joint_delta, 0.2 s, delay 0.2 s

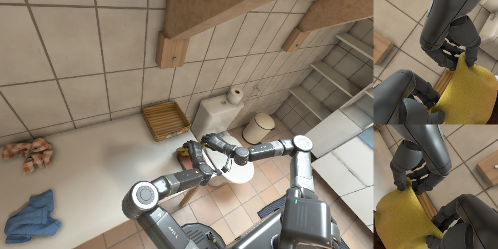R joints 103 52 -110 126 14 -53 73, 528 -130 161, 56 0 -83, 72 50 48, 4, tips 17 40 123, 21 60 126, 4 58 125, -12 52 121, -27 54 109. L joints 104 21 -109 115 19 -68 84, 528 -31 161, 56 0 -83, -72 51 -48, 4, tips 16 -40 123, 21 -59 126, 4 -58 125, -12 -52 122, -28 -54 110. Torso joints 248. Base. Camera 192 407 994, 45 -47 -76, -48 -84 23

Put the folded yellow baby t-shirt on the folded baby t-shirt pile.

R444518496555384448538496t499509497i499490497m500497499r500501500l500500500 L473488471550417425542496t501491497i500508497m500505498r500500500l500500500 B500500500
